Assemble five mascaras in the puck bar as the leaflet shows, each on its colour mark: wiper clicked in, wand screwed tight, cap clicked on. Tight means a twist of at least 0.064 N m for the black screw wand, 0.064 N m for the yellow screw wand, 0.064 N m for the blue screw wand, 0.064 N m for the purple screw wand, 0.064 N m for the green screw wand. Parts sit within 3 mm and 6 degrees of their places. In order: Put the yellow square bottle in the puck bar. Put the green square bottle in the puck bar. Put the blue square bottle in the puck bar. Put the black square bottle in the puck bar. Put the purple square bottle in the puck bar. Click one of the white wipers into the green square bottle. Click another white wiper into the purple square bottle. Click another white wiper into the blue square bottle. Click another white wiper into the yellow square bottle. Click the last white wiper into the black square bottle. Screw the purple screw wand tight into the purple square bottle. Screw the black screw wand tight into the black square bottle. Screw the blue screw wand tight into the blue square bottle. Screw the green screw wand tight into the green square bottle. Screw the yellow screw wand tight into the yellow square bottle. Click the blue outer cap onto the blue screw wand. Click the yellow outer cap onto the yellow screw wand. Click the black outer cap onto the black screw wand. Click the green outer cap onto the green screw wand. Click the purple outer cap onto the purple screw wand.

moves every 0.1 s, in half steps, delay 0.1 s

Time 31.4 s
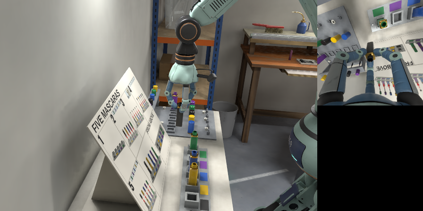C523 R518600473500600501422500438019t500482646i514509646m484509646e585482477

R504484374
R504486374
R504490374
R504490371
R504492374
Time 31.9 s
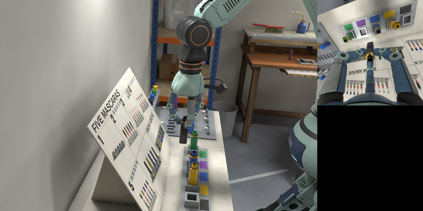C523 R519596439500600501422500437019t500482646i514509646m484509646e585483464

R505496375
R503500379
R503504392
R502510423
R502514453
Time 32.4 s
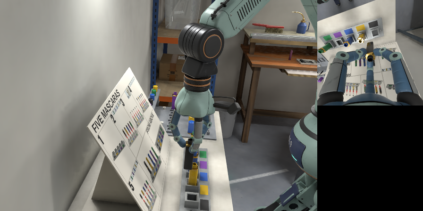C523 R520597409500600501422501437019t500482646i514509646m484509646e582489450

R500510480
hold
hold
hold
R510518500498498501500i483486489m517487489
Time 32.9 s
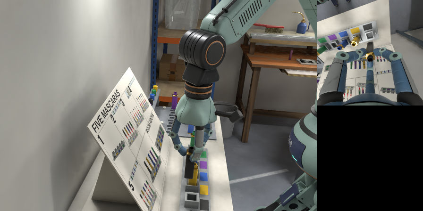C523 R520599406500600500422500437019t500482646i514509646m484509646e581490449

R520540500
R518554501
R510556500
R504548499
R503536500
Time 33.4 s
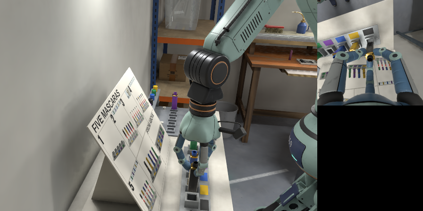C523 R523612406500600499423499437020t500482646i515508646m484509646e579494446

R501528502
R500522500
R500512500
R500504500
hold
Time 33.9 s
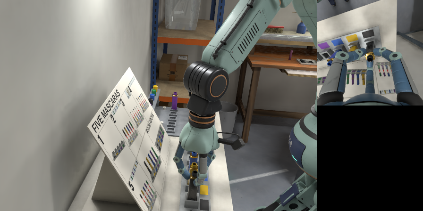C523 R523616406500600499423499437020t500482646i515508646m484509646e577496445

hold
R500510500
R500518500
R500518500
R500512500t500513494i487490492m513490493
Rt500504498i495496498m504497498
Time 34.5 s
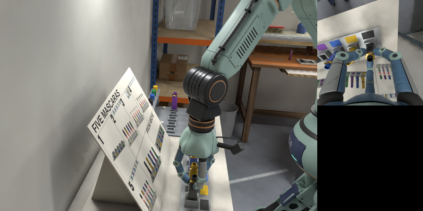C523 R523619406500600499423499437020t500481646i515508646m484509646e576497445

Rt500499500i501500500m499501500
Rt500497500i503502500m497502500
Rt500496500i504502500m496502500
Rt500494500i507504500m494503500
Rt500496500m496503500
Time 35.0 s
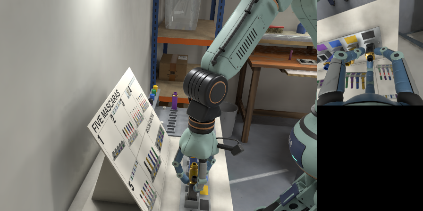C523 R523619407500600499423499437032t500475647i520511647m479512646e576497445

Ri504503500
hold
hold
R500496500
R498482501
R498466507
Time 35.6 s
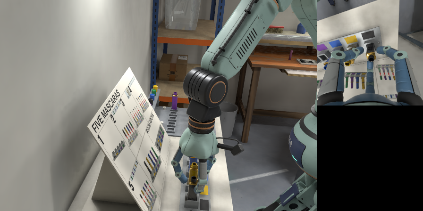C523 R523618407500600499423499437036t500474647i523513647m477513646e576497445

R499448531
R498440562
R496448594502500499500
R495464615
R495476622
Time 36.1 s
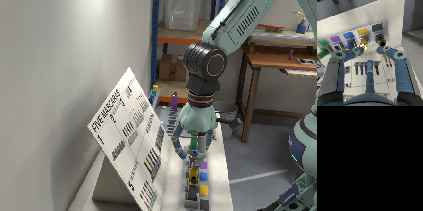C523 R523605422500600499423499437036t500474647i523513647m477513646e582486457

R494484623
R492492624
R493496626
R493500626
R493502626
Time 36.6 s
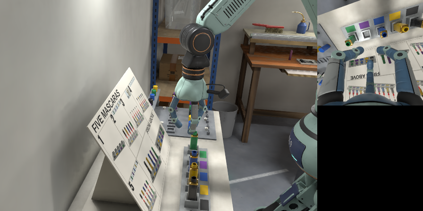C523 R521602456500600499423499437036t500474647i523513647m477513646e585482472

R493506626
R495508628
R496510626502502499500
R493512626
R492514624
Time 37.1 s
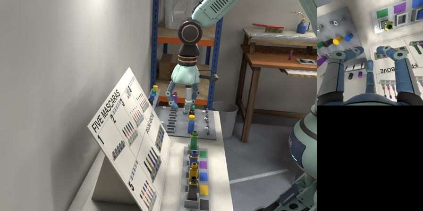C523 R520604490500600499422500437036t500474647i523513647m477513646e584483485

R493514626
R492516624
R494518623
R494520623
R494520623503502500500
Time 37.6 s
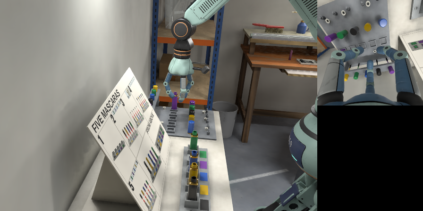C523 R519608524500600499422500437036t500474647i523513647m477513646e579490501

R493522616
R494524603
R494522575
R497518548
R499510521
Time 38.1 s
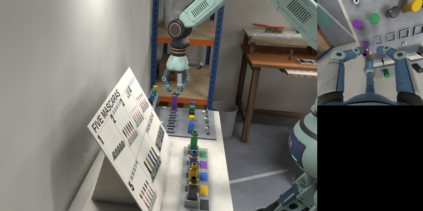C523 R517614551500600499422500438036t500474647i523513647m477513646e576500513

hold
hold
R499500498
hold
hold
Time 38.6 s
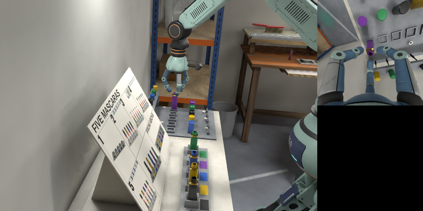C523 R517615552500600500422500438036t500474647i523513647m477513646e576500514

R500506500
R500514500t500505500i496497500m503498500
R500520500
R500522500t500505500i496498500m503498500
R500518500t500505500i495498500m504498500
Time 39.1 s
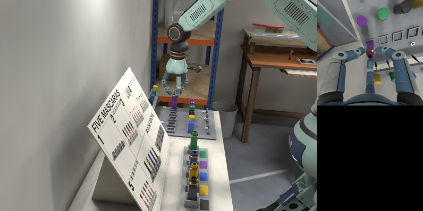C523 R517619552500600500421500438028t500479647i519511647m480511646e574502514

R500512500t500505500i496498500
R500506500t500505500i496497500m503498500
Rt500501500i499499500m500500501
Rt500506497i492495496m507496497
Rt500512494i485491491m515491492
R498500501t500516491i480488487m520488487
R500488500i481488488m519489489
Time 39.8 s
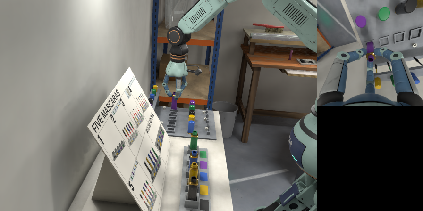C523 R517620552500600500421500438020t500483646i515509646m483510646e574503515

R501474494m518489489
R502460470
R505454441t500515493
R506452410
R508458393
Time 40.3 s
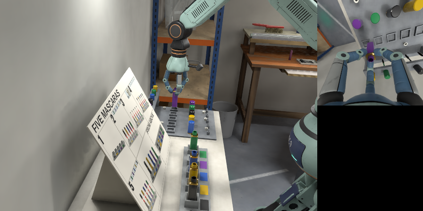C523 R518611544500600500421500438020t500483646i515509646m484510646e578494507

R509462384
R510466381
R510470379
R510474379497498500500
R510478379
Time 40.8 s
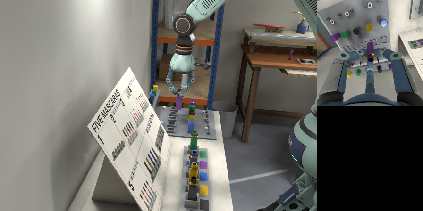C523 R520602512500600501422500438020t500483646i515509646m484510645e585483490

R510480379
R509482377
R508482376
R509486377
R509490380i482489490m517488490
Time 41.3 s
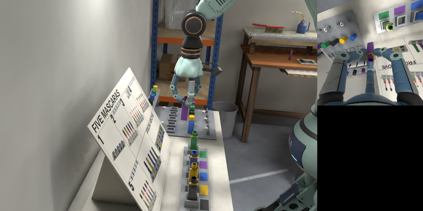C523 R523596475500600500422500437020t500483646i515509646m484510645e590478478

R509496384
R508502396
R506510425
R503514458
R499510483
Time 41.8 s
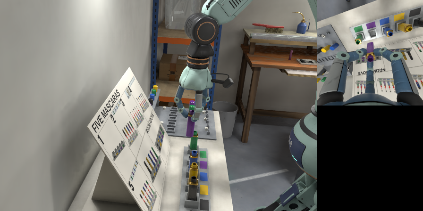C523 R525597453500600500422500437020t500483646i515509646m483509645e589479470

R499504496
hold
hold
R510520500500498500500
R520542500t500516492i483488490
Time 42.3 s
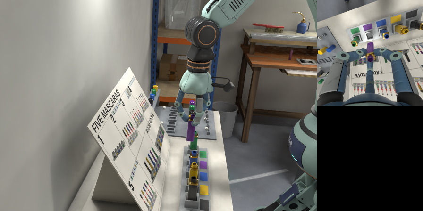C523 R525600451500600500422500437020t500483646i515509646m483509645e589479469

R520556500500498500500
R512558499
R504548499
R503536500
R501526502
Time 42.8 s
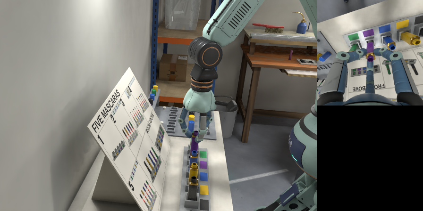C523 R528613451500600500423500436020t500483646i515509646m483509645e583484468

R500522500
R500514500
hold
hold
hold
R500508500
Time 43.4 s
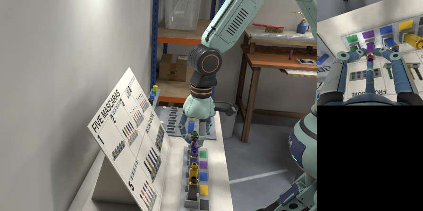C523 R528616451500600500423500436020t500483646i515509646m483509645e581485467

R499516498
R497518500
R500514500t500512494i487491493m513491493
Rt500504498i496497498m505497498
R500500500t500499500i501500500m499500500
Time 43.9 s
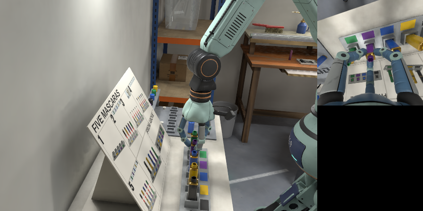C523 R528619451500600500423500436020t500483646i515509646m483509645e579487467

Rt500497500i503502500m497502500
Rt500495500i504502500m496502500
Rt500493500i506504500m494504500
Ri505503500m496502501
Rt500497500m498501501
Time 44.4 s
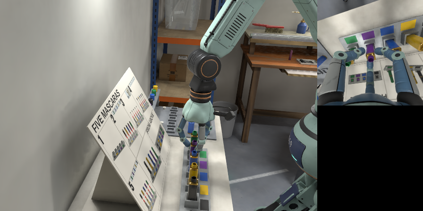C523 R528619451500600500423500436033t500476646i520512646m478512646e579487467

hold
hold
R500496500
R501482502
R502468506t500505500i497498500m505498500
R510462530500506500500
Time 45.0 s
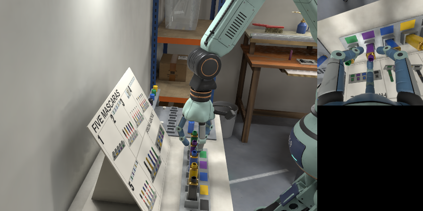C523 R528617451500600500423500436036t500474646i522513646m477513647e581485467

R517464558500516500500m505497500
R524480587500524500500t500505500i497498500m505497500
R531502610500532500500i497498500
R535520617502538499500i497498500
R535530617502542499500t500501500i500499500m501499499
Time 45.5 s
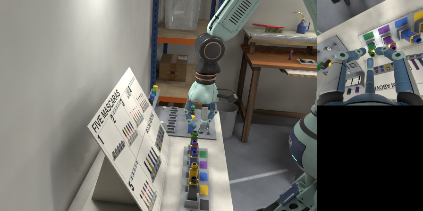C523 R535613476500600499410499457021t500482646i518510646m485509647e587480478

R536540616502542499500t500504498i496498498m505497497
R532546611502538499500t500501500i498499500m500499500
R529552604503534500500t500502499i497498499m503498499
R527554588503528500500t500504499i494497498m506497498
R518548559500518500500t500499501i500500501m498501501
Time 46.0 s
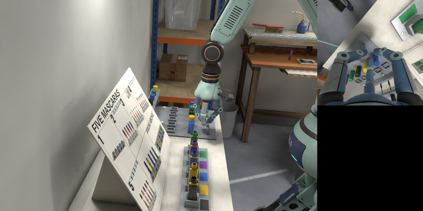C523 R544625504500600500401500490014t500485645i514508645m488507645e583485492

R510536533500510500500
R504520515m495503502
hold
Rt500499500
hold
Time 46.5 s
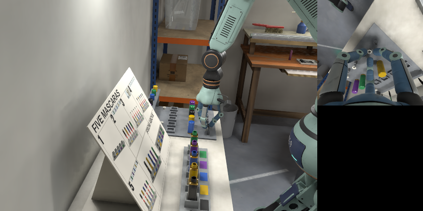C523 R546630509500600499400500494018t500483647i515509646m485509647e580488496

hold
R500506500
R503512500
R503514500
R501516502t500504500i496498500m504498500
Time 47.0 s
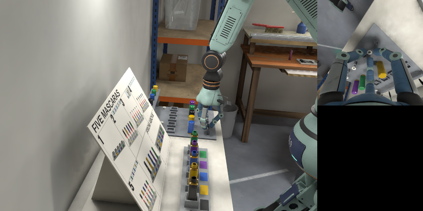C523 R546632509500600500400500494019t500483647i515509646m485509647e578490496

R500514500t500502499i497498499m503498499
R500510500t500504500i497498500m504498500
R500506500t500502499i497499499m503498499
Rt500502500i499500500m501499500
Rt500501499i498499499m502499499
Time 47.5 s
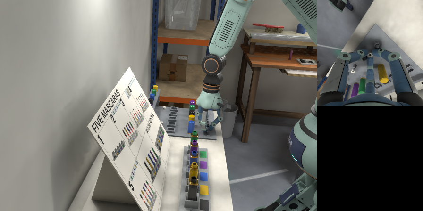C523 R546634509500600500400500494011t500486646i512507646m488507646e577491497

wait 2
R500490500
R499476496502498499500
R494458482502492499500
R486446463500480500500
R474438434500460500500
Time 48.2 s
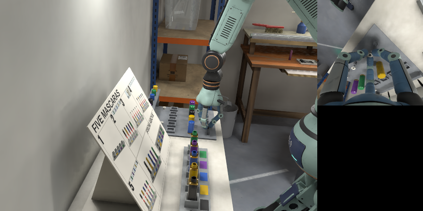C523 R545628506500600500401500490011t500486646i511507646m489507646e582486493

R465436408500442500500
R457438392500428500500
R456446387499424498500
R457456392499432498500
R463468402497444500500
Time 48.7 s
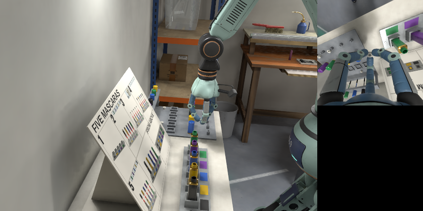C523 R535612480500600501423500436011t500486646i511507646m489507646e588480478

R473484425497462500500
R482498453498480501500m501499499
R491504479
hold
R500500500
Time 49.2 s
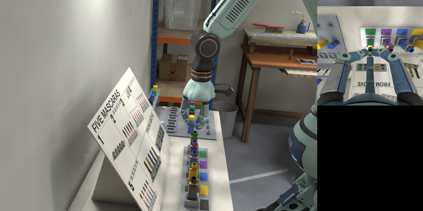C523 R529609466499600500441500419011t500486646i511507646m488507646e586481474

hold
R498502501
R498508501
R500514500499500498500
R500514500
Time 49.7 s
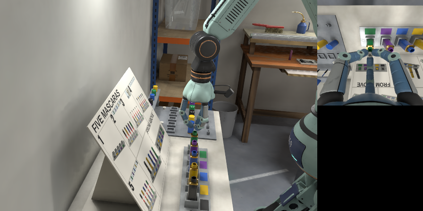C523 R529611466500600500441500419011t500486646i511507646m488507646e585482474

R500512500
R500510500
R500510500i499499499
R500508500
R500508500
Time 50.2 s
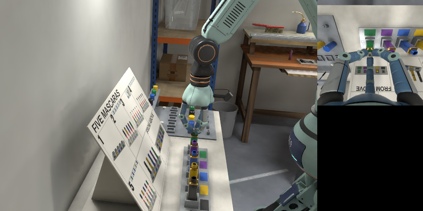C523 R529614466500600499441500419011t500486646i512506646m488507646e583483474

hold
hold
hold
Rt500501500m501499500
Rt500499500i499500500m501500500
Rt500498500i502501500m498501500
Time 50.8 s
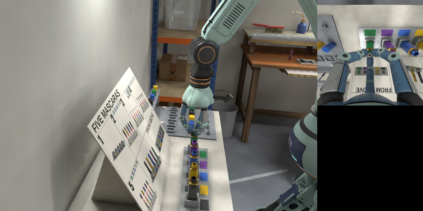C523 R529614466500600499441500419011t500486646i512506646m488507646e583483474

Rt500498500
hold
Rt500499500i502501500m498501500
R500498500i502501501
R500492500t500499501i502501501m498501501
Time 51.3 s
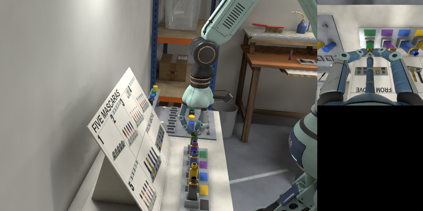C523 R529614466500600499441500419016t500484646i514508646m486508646e583483474

R500486500t500499501i501501501
R500484500
R498486501t500499500i501501500
hold
hold
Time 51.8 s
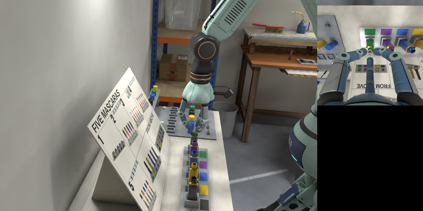C523 R529611466500600499441499419019t500482647i515509646m485509647e585482474

hold
Rt500505500i496498500m505498500
hold
Rt500505500i496498500m505497500
Rt500505500i496498500m505497500
Rt500505500i496498500m505497500
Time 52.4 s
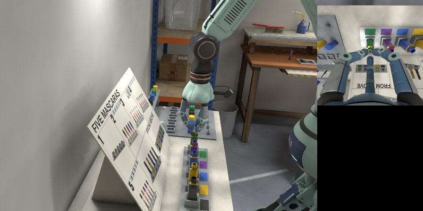C523 R529611466500600499441500419009t500488647i512507647m490506647e585482474

Rt500505500i496498500m505497500
Rt500505500i496497500m505497500
Rt500505500i496497500
R500502500i495497500m503498499
R500506500t500505497i495497497m507496496
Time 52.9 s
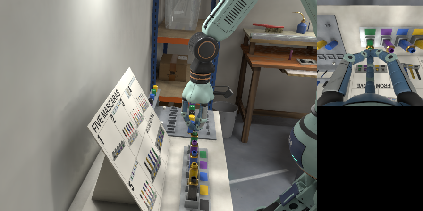C523 R529611466500600499441500419000t500493648i508504648m494504648e585482474

R500510500t500509495i490494494m511493493
R500510500t500513493i485491490m516490489
R500508500t500519489i478487484m523486483
R500510500m524486483
hold
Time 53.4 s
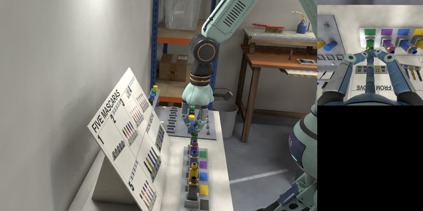C523 R529612466500600499441499419000t500494647i507504647m494504648e584483474

R500510500
hold
hold
R500496500t500516491i481489486m521487485
R498484504t500505495i491495493m509494492
R489478521500506500500t500493498i504502498m495502497
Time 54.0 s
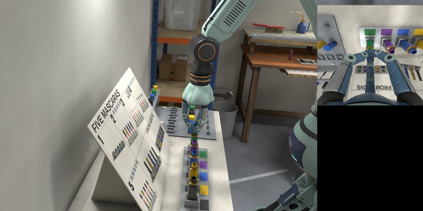C523 R528611466500600499441499419000t500493647i507504647m495504648e585482474

R480482543501516502500t500489500i508505500m490505499
R465496572501534502500
R453512594501550504500t500494501
R450524602499564506500
R449530605498572507500i501501500
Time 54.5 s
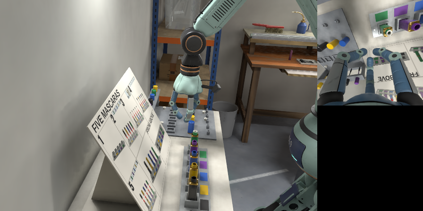C523 R519612486497600500416498446018t500483647i515508647m485508647e581485482

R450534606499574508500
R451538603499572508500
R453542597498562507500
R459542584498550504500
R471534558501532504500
